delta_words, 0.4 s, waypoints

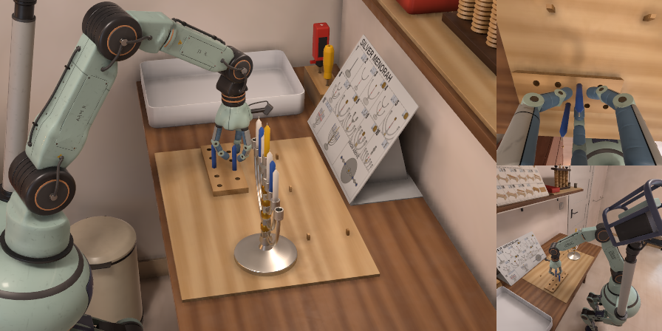R -39 1125 1800, 0 100 0, -25 0 -97, 26, tips 0 -21 147, 18 11 147, -18 10 147. Base. Camera 1201, 0 54 84, 100 0 0

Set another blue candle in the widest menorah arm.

R right 0 close 17t500509500i492495500m509495500
